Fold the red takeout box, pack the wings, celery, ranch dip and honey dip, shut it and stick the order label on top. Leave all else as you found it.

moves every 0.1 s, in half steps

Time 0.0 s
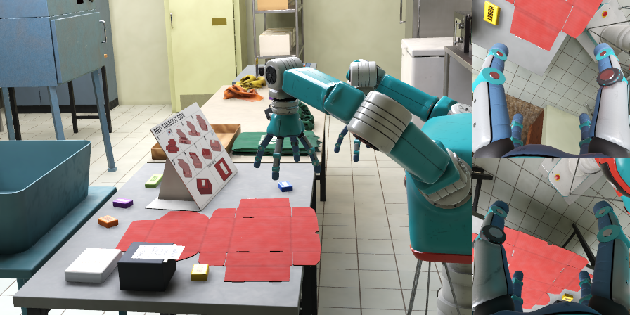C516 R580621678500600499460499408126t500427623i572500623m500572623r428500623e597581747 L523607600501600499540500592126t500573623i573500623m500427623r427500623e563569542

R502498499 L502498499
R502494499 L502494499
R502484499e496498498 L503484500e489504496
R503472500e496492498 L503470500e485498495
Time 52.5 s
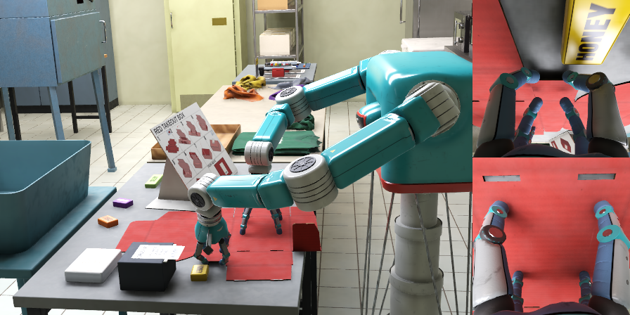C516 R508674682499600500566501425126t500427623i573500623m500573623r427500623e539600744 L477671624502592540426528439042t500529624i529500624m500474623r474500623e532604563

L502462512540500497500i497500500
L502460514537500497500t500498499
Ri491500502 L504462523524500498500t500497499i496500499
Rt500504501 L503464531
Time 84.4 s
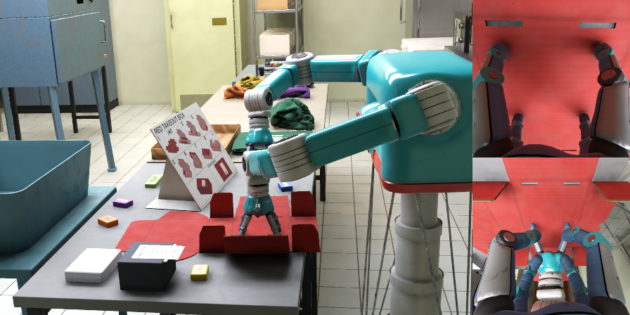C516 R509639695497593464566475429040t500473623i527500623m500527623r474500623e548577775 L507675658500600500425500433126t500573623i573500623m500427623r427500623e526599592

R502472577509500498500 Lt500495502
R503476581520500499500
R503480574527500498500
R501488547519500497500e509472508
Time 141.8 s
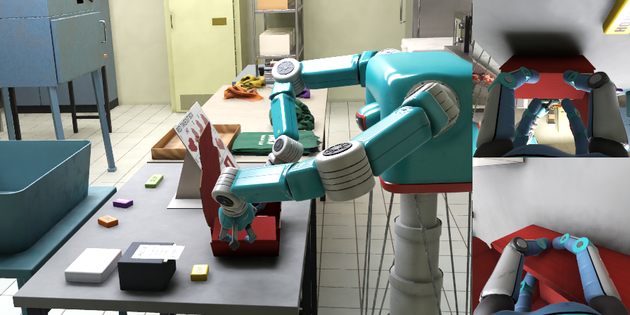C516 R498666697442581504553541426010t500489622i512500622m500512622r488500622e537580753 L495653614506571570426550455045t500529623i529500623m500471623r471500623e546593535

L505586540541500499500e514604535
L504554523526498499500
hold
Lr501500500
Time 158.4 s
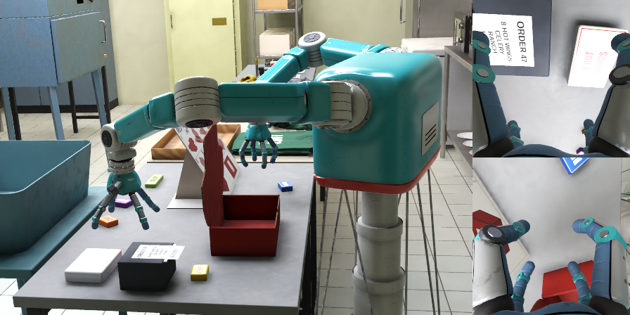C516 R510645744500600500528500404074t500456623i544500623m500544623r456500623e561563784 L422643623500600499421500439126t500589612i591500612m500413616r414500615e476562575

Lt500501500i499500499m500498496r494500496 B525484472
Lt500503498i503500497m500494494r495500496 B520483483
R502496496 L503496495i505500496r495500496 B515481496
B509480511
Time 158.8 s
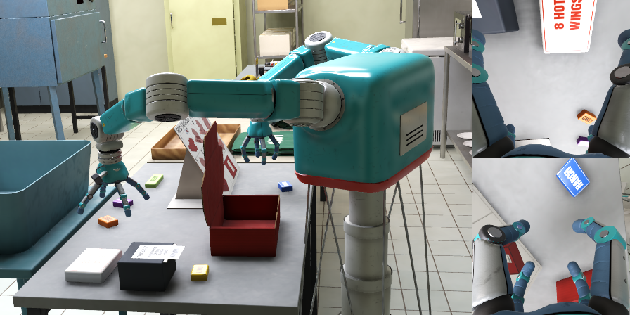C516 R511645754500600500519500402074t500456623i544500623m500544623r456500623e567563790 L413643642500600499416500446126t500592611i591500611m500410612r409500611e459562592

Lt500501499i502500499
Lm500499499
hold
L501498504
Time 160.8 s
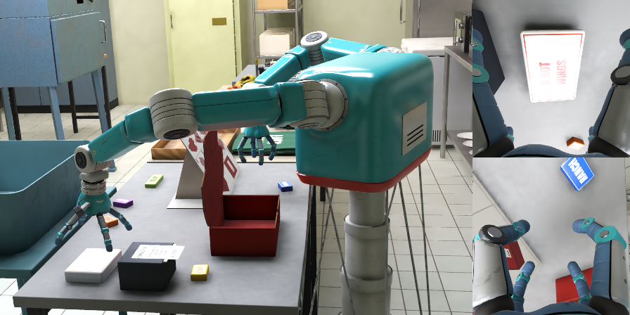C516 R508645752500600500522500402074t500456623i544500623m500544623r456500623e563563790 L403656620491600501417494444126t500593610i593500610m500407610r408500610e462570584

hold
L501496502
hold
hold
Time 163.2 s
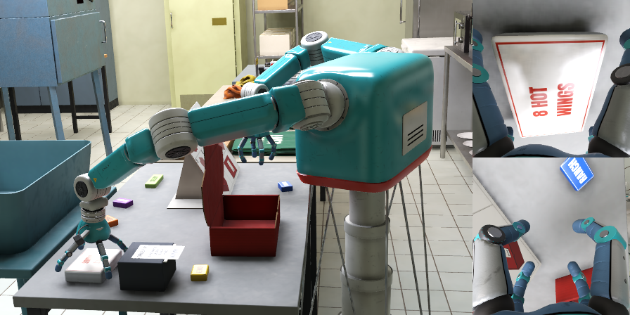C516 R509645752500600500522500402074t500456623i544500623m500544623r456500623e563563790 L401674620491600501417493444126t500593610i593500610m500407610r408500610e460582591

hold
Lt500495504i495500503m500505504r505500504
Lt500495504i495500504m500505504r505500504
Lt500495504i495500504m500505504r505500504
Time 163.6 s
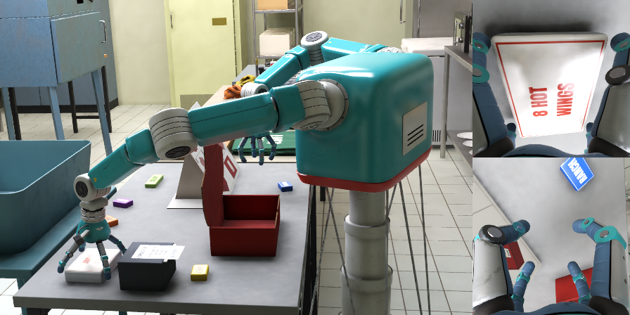C516 R509645752500600500522500402074t500456623i544500623m500544623r456500623e563563790 L401674620491600501417493444126t500586615i586500614m500413614r414500615e460582591

Lt500495503m500507504r506500504
Lt500495503i496500503m500507504r506500504
Lt500495503i496500503m500506504r503500502
Li501500499m500499499r501500500
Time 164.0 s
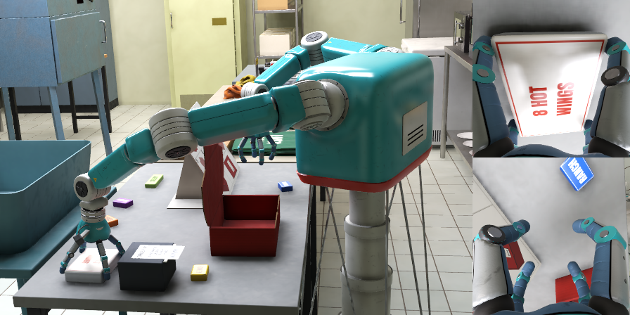C516 R509645752500600500522500402074t500456623i544500623m500544623r456500623e563563790 L401674620491600501417493444126t500581618i583500617m500418618r417500617e460582591

Lt500499500i496500502m500503501r506500503
Lt500495502i489500505m500511505r514500506
Lt500491504i482500507m500518507r520500508
Lt500491504
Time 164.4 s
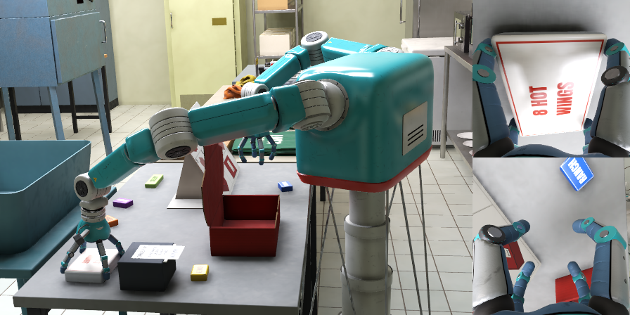C516 R509645752500600500522500402074t500456623i544500623m500544623r456500623e563563790 L401673620491600501418493444126t500579619i579500618m500422619r420500618e460582591

Lt500491504i486500506
Lr518500507
Lm500513505
hold
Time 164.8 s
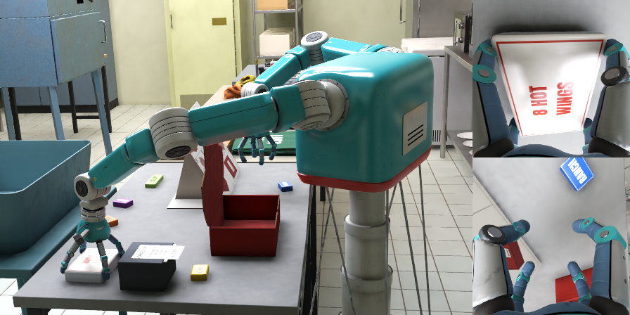C516 R509645752500600500522500402074t500456623i544500623m500544623r456500623e563563790 L401673620491600501418493444126t500579619i579500619m500422619r420500619e460582591

L503490497
L503472497
L502454499
L503446500
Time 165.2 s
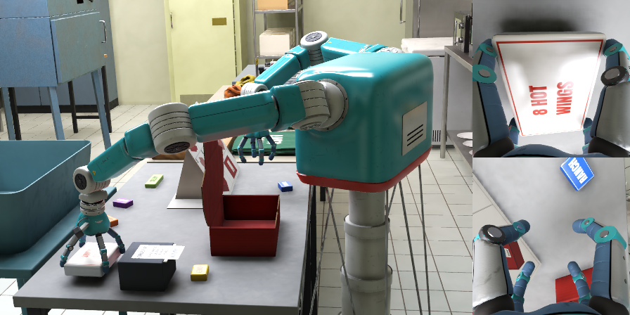C516 R509645752500600500522500402074t500456623i544500623m500544623r456500623e563563790 L401668620491600501417493444126t500579619i579500619m500422619r420500619e461579589

L504456499
L502476499e500482497
hold
hold
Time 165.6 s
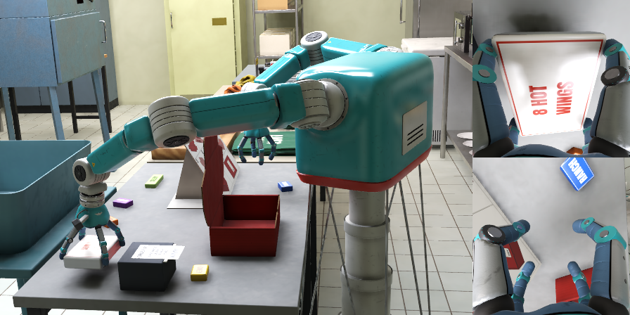C516 R509645752500600500522500402074t500456623i544500623m500544623r456500623e563562790 L401664620491600501417493444126t500579619i579500619m500422619r420500619e461575588

hold
L506450498
L510408497500498500500
L512400498502486499500i488501505m499514505r518501506
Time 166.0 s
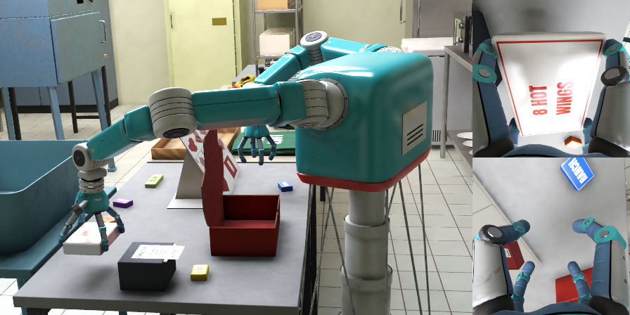C516 R509645752500600500522500402074t500456623i544500623m500544623r456500623e563562790 L402652620491600501419494442126t500579619i579500619m500422619r420500619e462569584

L512420498503470497500
L506452500505450496500e502474499
L503482500503436495500i488501505m499513505r518501506e498486510
L502494499503430495500i488501505m499513505r518501507
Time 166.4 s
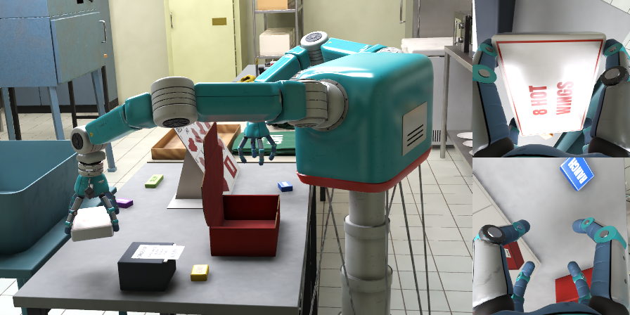C516 R509645752500600500522500402074t500456623i544500623m500544623r456500623e563563790 L403644620494600501442497418126t500579619i579500619m500422619r421500619e463563583

L502494499503428495500i488501505m499514505r518501507
L502496499503428495500i488501505m499514505r518501507
L503496500503428495500i488501505m499513505r518501507
L502496499502428496500i488501505m499513505r518501507e499494508
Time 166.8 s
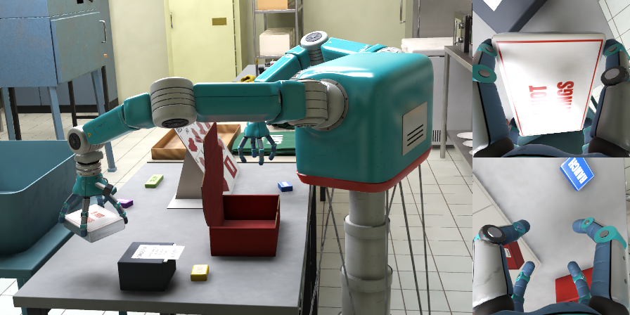C516 R509645752500600500522500402074t500456623i544500623m500544623r456500623e563563790 L403644620497600500494500400126t500579619i579500619m500422619r420500619e462564584

L502494499502428496500t499492503i488501505m499513505r518501507
L501494502502428496500t499492503i488501505m498513505r518501507
L502496499500434497500t499492503i488501505m498513506r518502507
L502496499500460497500t499492503i488502505m498513505r518502506
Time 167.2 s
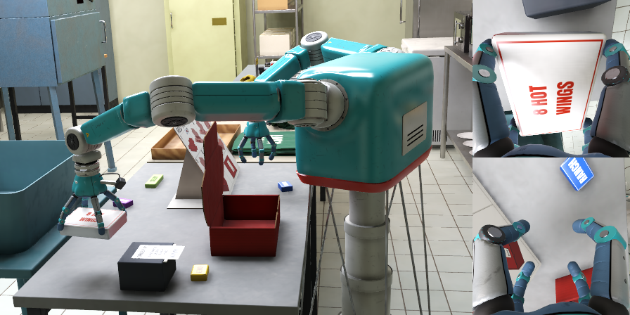C516 R509645752500600500522500402074t500456623i544500623m500544623r456500623e563563790 L403644620500600500549500413126t500578619i579500619m500422619r420500619e462563586

L503494500500486500500t499492503i488502505m498514505r518502506
Lt499492503i488502504m498514505r518502506
L502494499t499492503i488502505m498514505r518502507
Lt499492503i488502505m498514505r518502507 B499500501
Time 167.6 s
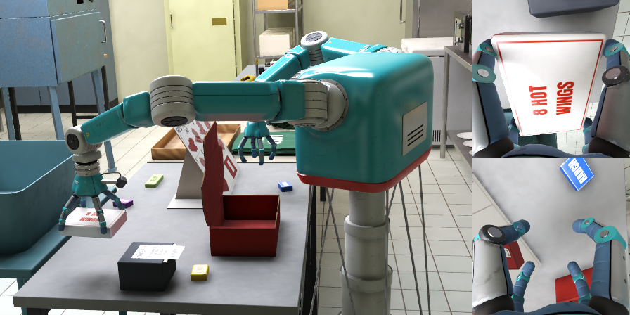C516 R509645752500600500522500402074t500456623i544500623m500544623r456500623e563563790 L403644620500600500551500414126t500578619i579500618m500422619r420500619e462563586

Lt499492503i489502505m498514505r518502507 B491500511
Lt499492503i488502505m498513505r518502507 B479499528
L508492491t499492503i488502505m498513505r518502506 B470500540
R508492494 L509490489t499492503i488502505m498513505r518502506 B467501541
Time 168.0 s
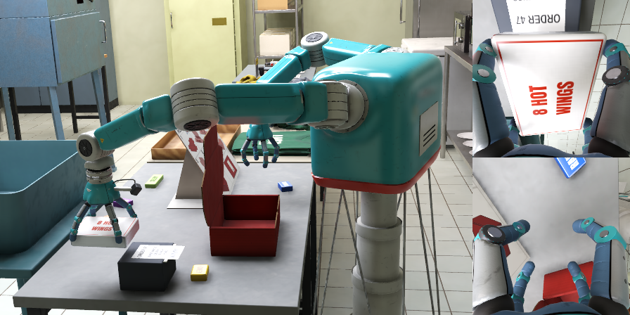C516 R511644743500600500528500404074t500456623i544500623m500544623r456500623e563563785 L414644604500600500557500418126t500578619i579500618m500422619r420500619e475563575

Lt499492503i488502505m498513505r518502506 B473503541
Lt499492504i488502505m498514506r518502507 B486504530
Lt499492504i488502505m498513506r518502507
L495500507t499492504i488502505m498514506r518502507
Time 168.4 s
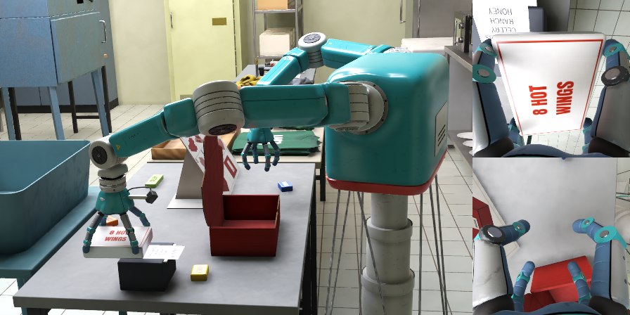C516 R510645734500600500535500406074t500456623i544500623m500544623r456500623e560563779 L425645589500600500563500422126t500579619i579500618m500422619r420500619e488563564

Lt499492503i489502505m498514505r518502507
R509494498 Lt499491503i489502505m498514505r518502507
Lt499491503i489502505m498514505r519502507
Lt499492503i489502505m498513505r519502507
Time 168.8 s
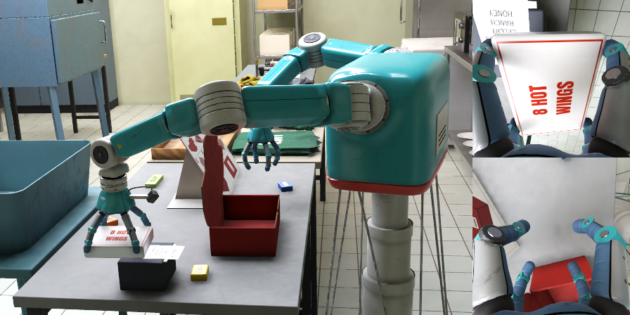C516 R511644734500600500535500406074t500456623i544500623m500544623r456500623e560563779 L425644589500600500563500422126t500578619i579500618m500422619r420500619e488563564

Lt499492503i488502505m498513505r519502506
Lt499492503i488502505m498513505r519502506
Lt499492503i488502505m498513505r518502506
L504496499t499492503i488502504m498514505r518502506 B500500500
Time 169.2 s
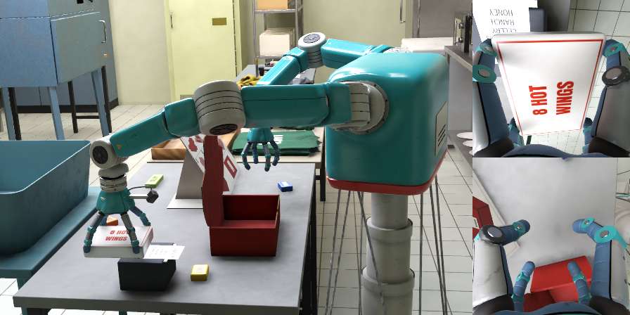C516 R511644734500600500535500406074t500456623i544500623m500544623r456500623e560563780 L425644589500600500563500422126t500578619i579500618m500422619r421500619e488563564

L538496502t499492504i488502505m498514505r518502507
L582498504t499492504i489502505m498513505r518502507
L607496506t499491504i489502505m498513505r518502507
L613496506t499491503i489502505m498513505r519502507
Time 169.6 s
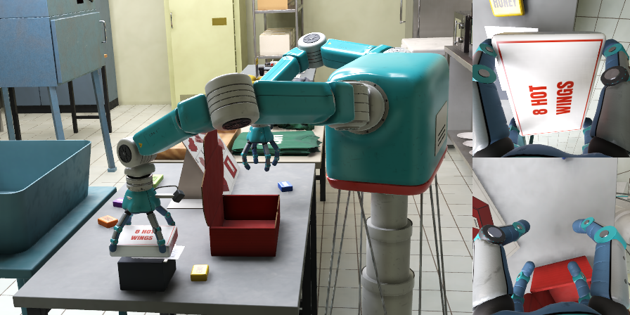C516 R511644734500600500535500406074t500456623i544500623m500544623r456500623e560563780 L443645590499600500563500422126t500578620i579500618m500422619r421500619e494559554

L609500507t499491503i489502505m498513505r519502507
L607500509t499491503i489502504m498513505r519502506
L608500513t499492503i489502504m498513505r519502506e537480469
L609498517t499492503i489502504m498513505r519502506e532486476
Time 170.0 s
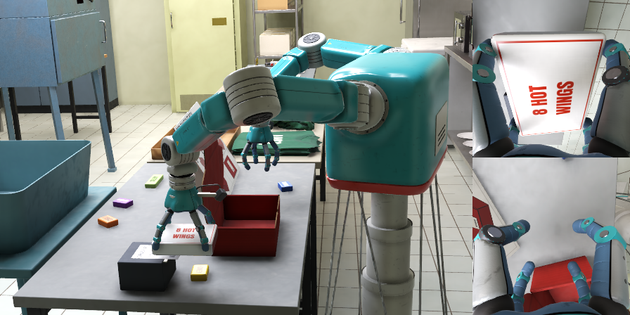C516 R511644734500600500535500406074t500456623i544500623m500544623r456500623e560563780 L466645592499600500563500422126t500578619i579500618m500422619r421500619e504554544

L608498521t499492504i489502505m498513506r518502507
L606500528t499492504i489502505m498513505r518502507
L596500544t499491504i489502505m498514506r518502507
L586500564t499491503i489502505m498514505r519502507
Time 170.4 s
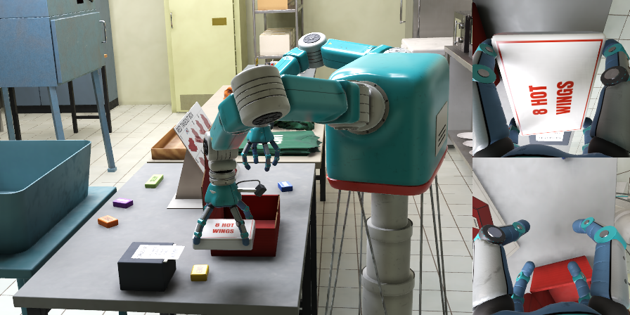C516 R511644734500600500535500406074t500456623i544500623m500544623r456500623e560563780 L488646600499600500563501422126t500578620i579500618m500422619r421500619e508554541

L566500580t499491503i489502505m498514505r519502507
L549500592t499491503i489502505m498514505r519502507
L534500602t499492503i489502504m498513505r519502506e423514592
L524500605t499492503i489502504m498513505r519502506e426512608
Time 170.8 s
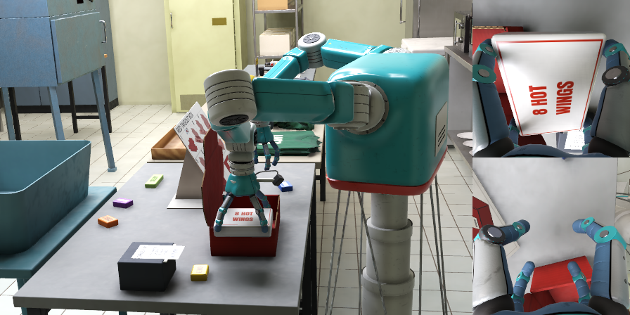C516 R511645734500600500535500406074t500456623i544500623m500544623r456500623e560563780 L498647621500600500563500422126t500578619i579500618m500422619r421500619e493557556

L514498606t499492503i489502504m498513505r519502506e439514613
L509498606t499491504i489502505m498513505r518502507e450516608
L504498607t499491504i489502505m498513505r518502507e462516609
L500502605t499491504i489502505m498513505r518502507e472516606
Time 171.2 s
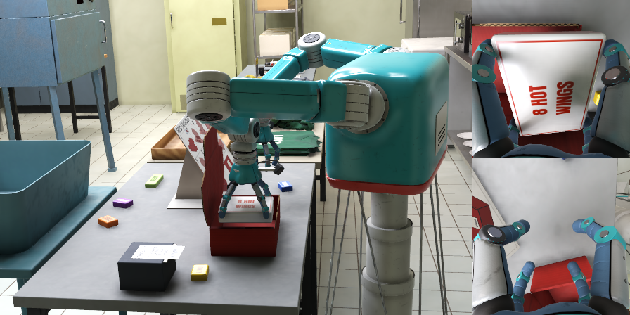C516 R511644734500600500535500406074t500456623i544500623m500544623r456500623e560562780 L499648645500600500563500422126t500578619i579500618m500422619r421500619e482560581

L498524581t499491503i489502505m498513505r519502507e482530584
L496548548t499491503i489502504m498513505r519502506e489540552
L497564518t499491503i489502504m498513505r519502506e492546531
L498566504t499492503i489502504m498513505r519502506e497548518
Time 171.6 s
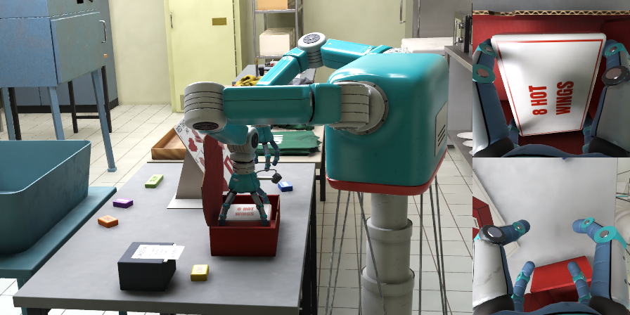C516 R511644734500600500535500406074t500456623i544500623m500544623r456500623e560563780 L498660655500600500563500422126t500578619i579500618m500422619r421500619e479568595

L499564498t499492504i489502505m497513505r518502507e499546511
L499560498t499492504i489502505m497513505r518502507e501544510
L494544500t499491504i489502505m497513505r518502507e501532507
L492528499t499491503i490502504m497513505r519502506e501520504
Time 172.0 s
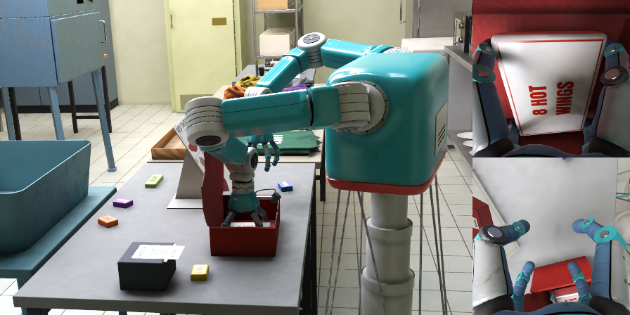C516 R511645734500600500535500406074t500456623i544500623m500544623r456500623e560563780 L497672655500600500563500422126t500579619i579500618m500422619r420500619e479578597

L494512500t499491503i489502505m497513505r519502507
Lt499491504i489502505m497512505r519503507
Lt499491504i489502505m497512505r519503507
Lt499491504i488502505m497512505r519503507
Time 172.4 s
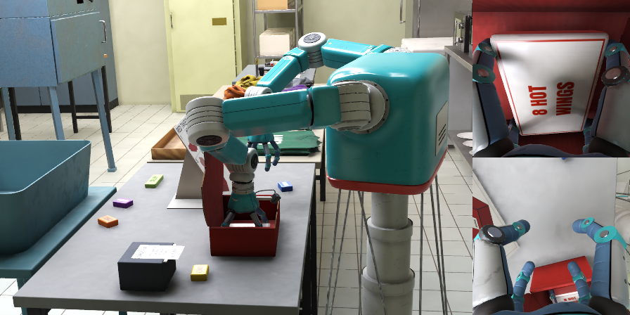C516 R511644734500600500535500406074t500456623i544500623m500544623r456500623e560563780 L497672655499600498563499422126t500578619i580500618m500422619r420500618e479578598

L497508497t499492503i490502504m498510504r516502506
Lt500497501i496501502m499504502r507501503
Lt500501500i501500500m500499500r499500500
Lt500502499i502500499m500498499r498500499
